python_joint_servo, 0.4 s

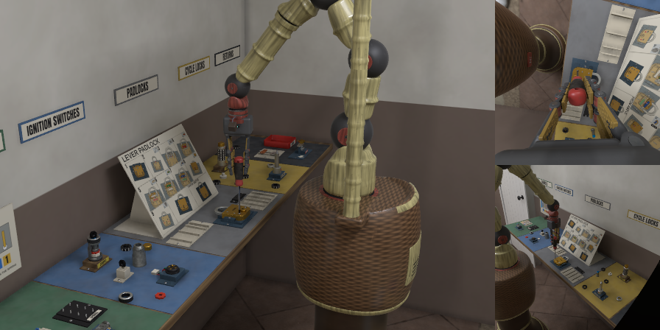R joints 0 -10 33 118 0 38 75, 408 5 199, -1 0 -100, 97 26 -1, 31. Torso joints 258. Base. Camera -412 1736 892, 39 -86 -34, -91 -41 0
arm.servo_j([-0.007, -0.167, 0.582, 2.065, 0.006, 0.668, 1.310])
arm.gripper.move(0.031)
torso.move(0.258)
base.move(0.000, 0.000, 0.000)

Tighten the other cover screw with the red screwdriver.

arm.servo_j([-0.010, -0.184, 0.566, 2.068, 0.003, 0.696, 1.317])
arm.gripper.move(0.022)
